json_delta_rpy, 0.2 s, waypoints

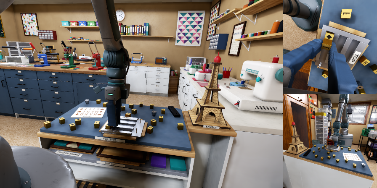R 460 27 57, -10 -3 -100, 97 23 -10, 22. Base. Camera 11 -259 340, 89 35 -30, 38 -92 3

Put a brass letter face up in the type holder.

{"arm": {"position": {"x": 0.7, "y": 1.0, "z": -6.2}, "rotation": {"roll": -0.1, "pitch": 0.1, "yaw": 0.2}, "grip": 0.22}, "base": {"forward": 0.7, "left": 1.2, "turn_left": 0.0}}
